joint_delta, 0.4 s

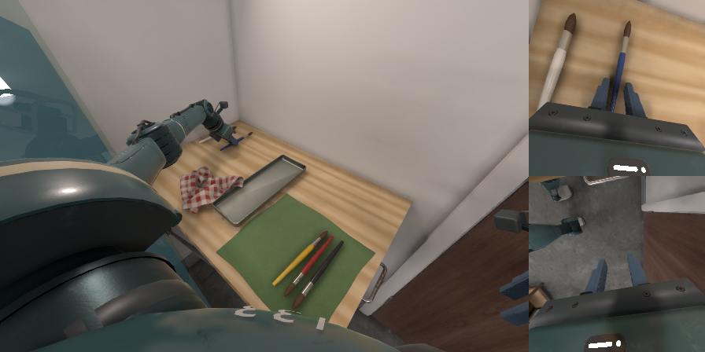R joints 70 46 -67 111 80 -103 -28, 427 -196 936, 0 -1 -100, 100 -2 0, 36. L joints 63 50 -52 24 90 -55 -42, 600 617 836, 54 -3 -84, -6 -100 0, 27. Torso joints 375. Base. Head 38 42. Camera 95 52 1310, 59 46 -67, 62 -79 0

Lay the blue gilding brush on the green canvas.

L500500500500500500500497 B500500500
